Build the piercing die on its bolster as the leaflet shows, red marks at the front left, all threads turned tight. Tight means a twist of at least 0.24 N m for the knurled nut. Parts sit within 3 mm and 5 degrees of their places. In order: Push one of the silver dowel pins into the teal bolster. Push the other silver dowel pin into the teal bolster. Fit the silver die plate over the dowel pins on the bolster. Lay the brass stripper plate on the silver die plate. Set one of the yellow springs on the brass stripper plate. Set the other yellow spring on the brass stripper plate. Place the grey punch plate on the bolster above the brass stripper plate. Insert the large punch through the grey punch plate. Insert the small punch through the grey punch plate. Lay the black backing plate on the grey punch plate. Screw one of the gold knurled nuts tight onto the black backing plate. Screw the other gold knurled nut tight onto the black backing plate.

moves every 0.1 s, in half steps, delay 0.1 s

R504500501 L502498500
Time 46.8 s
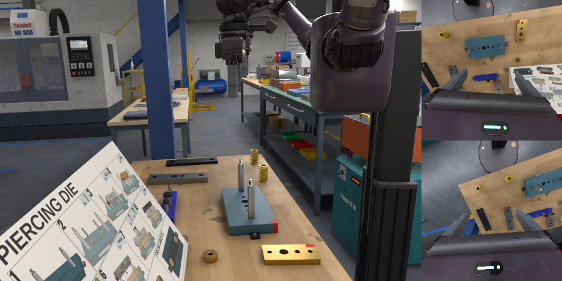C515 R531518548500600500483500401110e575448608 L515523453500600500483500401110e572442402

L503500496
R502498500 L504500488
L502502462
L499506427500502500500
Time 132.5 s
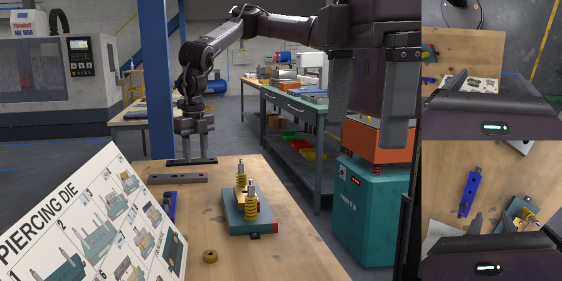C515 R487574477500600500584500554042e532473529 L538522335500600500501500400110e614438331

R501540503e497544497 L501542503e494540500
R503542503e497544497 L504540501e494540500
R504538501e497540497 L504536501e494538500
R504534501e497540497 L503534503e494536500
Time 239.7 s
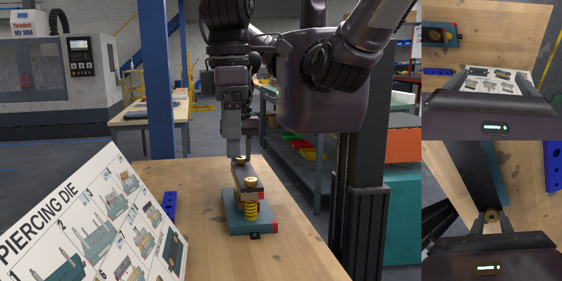C515 R520576483500600500406500533033e507461542 L507537384500600500502500400110e583455381

R501498503500616500500e484524507
R501498503500616500500
R501498503500616500500
R501498503500616500500e486522503
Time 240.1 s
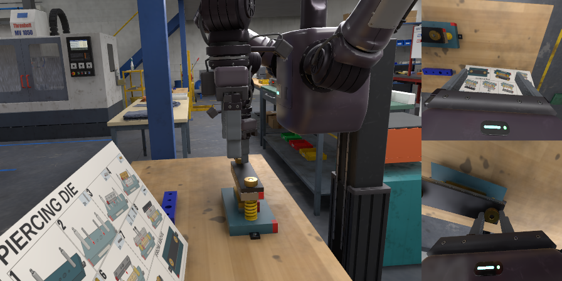C515 R520576483500600500467501594033e503467544 L507537384500600500502500400110e583455381

R501498503500616500500
R501498503500618500500
R501498503500616500500e490522505
R500498504500616500500
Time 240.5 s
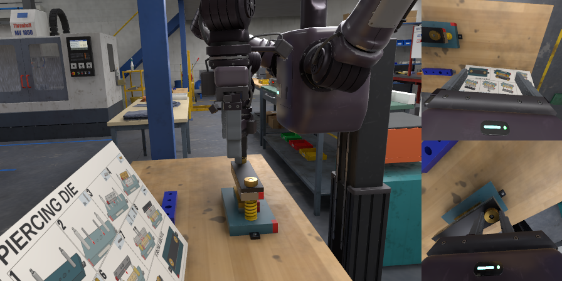C515 R520576483500600500553500585033e499472546 L507537384500600500502500400110e583454381

R500498504500616500500
R500498504500616500500e491520501
R500498504500616500500
R502498505500614500510
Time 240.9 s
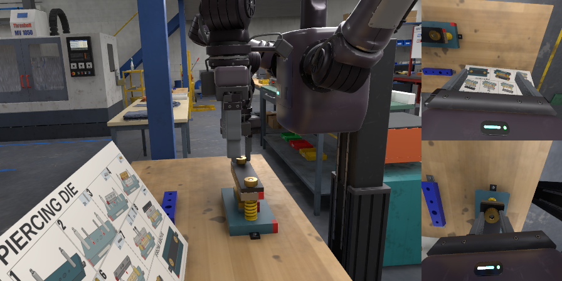C515 R520576483500600500599500512033e497477547 L507537384500600500502500400110e583455381

R502498505500598500500e493518502
R502498505500574500500
R503498503500540500500
R503498503500508500500
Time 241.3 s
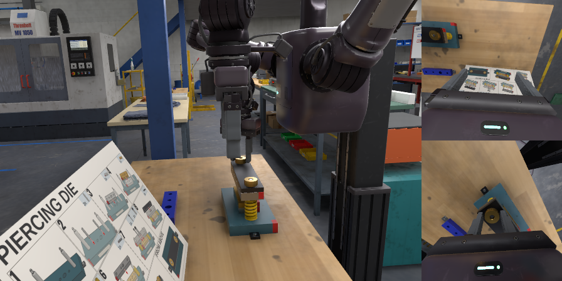C515 R520576483500600500586501449043e496481547 L507537384500600500502500400110e583455381

R502500501500472500500
R502500501500440500500
R502500501500412500500e508480497
R502500501500392500500
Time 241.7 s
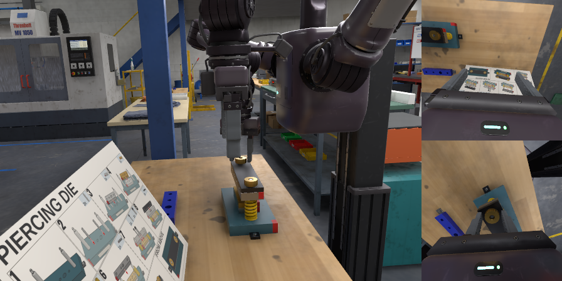C515 R520576483500600500595500468043e496481547 L507537384500600500501500400110e583455381

R503498503500386500500
R503498503500384500500e512476496
R501498503500384500500
R502498501500384500500e511476494
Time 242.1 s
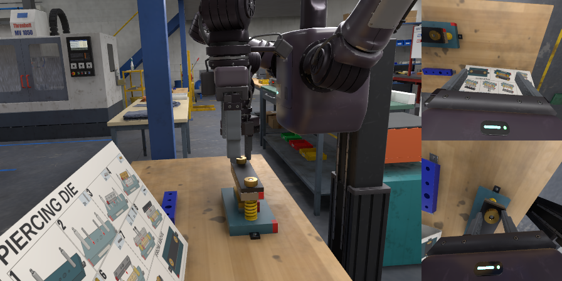C515 R520577483500600500580500560043e498475546 L507537384500600500502500400110e583455381

R504500501500384500500
R503500503500384500500e514476492
R501498503500384500500
R501498503500384500500
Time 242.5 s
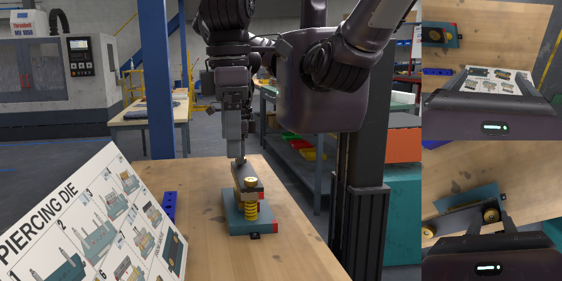C515 R520577483500600500504500600043e501470545 L507537384500600500502500400110e583455381

R503500503500384500500e516476491
R503500503500384500500
R502498501498384499500
R502498501498384499500e517476489
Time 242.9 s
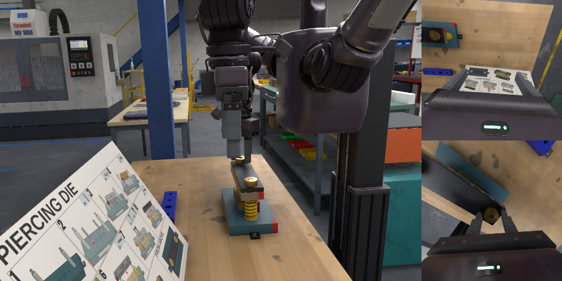C515 R520577483500600500432500573043e504465543 L507537384500600500502500400110e583455381

R501498503500384500500
R503500503500384500500
R502500501500384500500e522478487
R501498503500386500500
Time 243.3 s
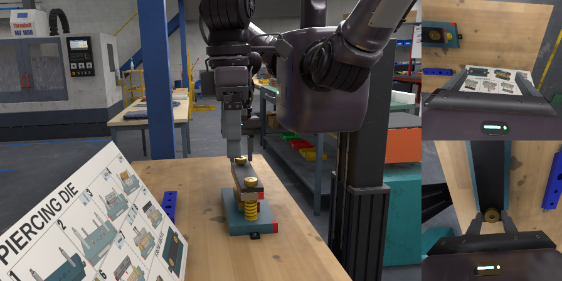C515 R520577483500600500402500482043e508460541 L507537384500600500502500400110e583454381

R501498503500386500500
R501498503500384500500e523476485
R501500503500384500500
R503500503500388500460
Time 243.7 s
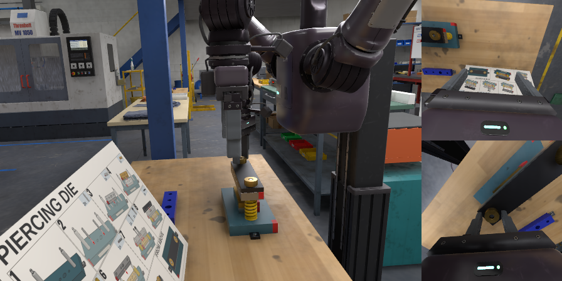C515 R520576483500600500452500412043e514454538 L507537384500600500502500400110e583455381

R504498501500404500460e522484487
R501498503500426500460
R501500503500458500462
hold
